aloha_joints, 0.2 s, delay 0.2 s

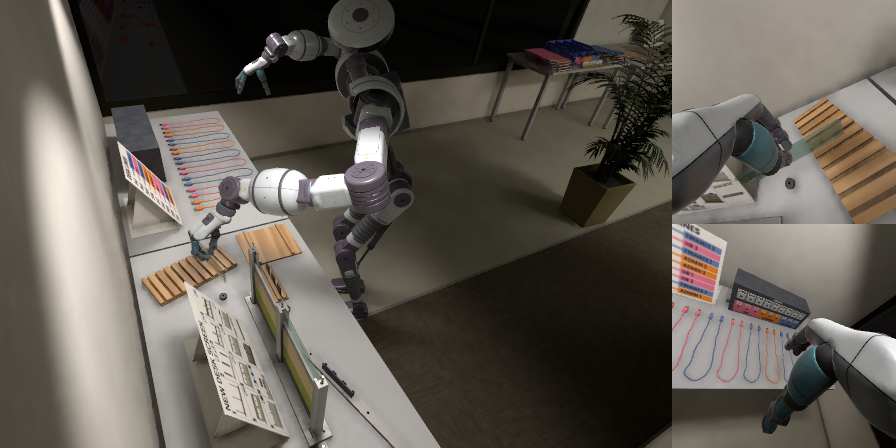R joints 22 86 9 131 -113 71 -136, 562 -406 351, 0 0 -100, 100 0 0, 119, tips 21 -14 152, 30 130 154, 6 130 154. L joints 120 86 -117 112 43 -61 81, 621 583 169, 1 1 -100, -80 -61 -1, 1, tips 22 -47 152, 30 -68 154, 6 -69 154. Torso joints 482. Base. Camera 309 1618 1150, -9 -77 -63, -100 5 8
[2.100, 1.501, -2.040, 1.960, 0.758, -1.061, 1.411, 0.01, 0.022, -0.047, 0.152, 0.030, -0.068, 0.154, 0.006, -0.069, 0.154, 0.377, 1.495, 0.150, 2.295, -1.975, 1.232, -2.378, 1.00, 0.021, -0.014, 0.152, 0.030, 0.130, 0.154, 0.006, 0.130, 0.154, 0.482, 0.000, 0.000, 0.000]

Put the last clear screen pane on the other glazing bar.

[2.254, 1.733, -2.005, 2.031, 0.883, -1.100, 1.068, 0.00, 0.024, -0.062, 0.147, 0.029, -0.057, 0.150, 0.006, -0.065, 0.153, 0.379, 1.499, 0.151, 2.295, -1.972, 1.233, -2.377, 1.00, 0.021, -0.013, 0.152, 0.030, 0.130, 0.154, 0.006, 0.130, 0.155, 0.481, 0.000, 0.000, 0.000]
